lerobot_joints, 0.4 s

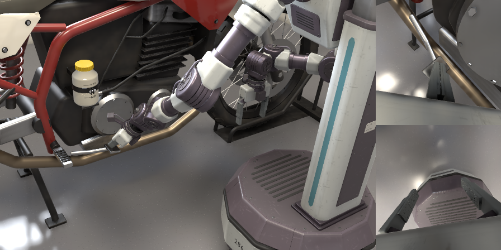R joints 5 -4 -29 84 -72 -91 100, 308 13 371, 0 0 -100, 0 -100 0, 104. L joints 2 37 -25 58 3 -22 71, 457 524 316, 57 33 -75, 58 -81 7, 0. Torso joints 474. Camera -855 1113 1333, 69 -48 -54, -54 -84 6
{"right_j1.pos": 4.8, "right_j2.pos": -4.2, "right_j3.pos": -28.5, "right_j4.pos": 84.1, "right_j5.pos": -71.7, "right_j6.pos": -91.5, "right_j7.pos": 100.4, "right_grip.pos": 100, "left_j1.pos": 1.8, "left_j2.pos": 37.3, "left_j3.pos": -25.4, "left_j4.pos": 57.8, "left_j5.pos": 3.2, "left_j6.pos": -22.4, "left_j7.pos": 71.0, "left_grip.pos": 0, "t1.pos": 474.4}

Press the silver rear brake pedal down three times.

{"right_j1.pos": 4.8, "right_j2.pos": -4.6, "right_j3.pos": -28.1, "right_j4.pos": 83.9, "right_j5.pos": -71.8, "right_j6.pos": -91.9, "right_j7.pos": 100.2, "right_grip.pos": 100, "left_j1.pos": 4.8, "left_j2.pos": 34.1, "left_j3.pos": -26.8, "left_j4.pos": 48.8, "left_j5.pos": 3.3, "left_j6.pos": -17.5, "left_j7.pos": 69.7, "left_grip.pos": 0, "t1.pos": 472.8}
